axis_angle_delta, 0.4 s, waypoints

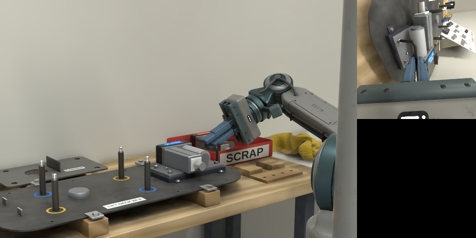R 604 -99 889, 2 88 -47, 2 47 88, 4. Camera -495 608 1192, 85 -49 -19, -49 -87 0

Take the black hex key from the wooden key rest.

position: 0.0 0.1 0.3; rotation: 0.20 -0.91 0.37 0.4; gripper: 0.0
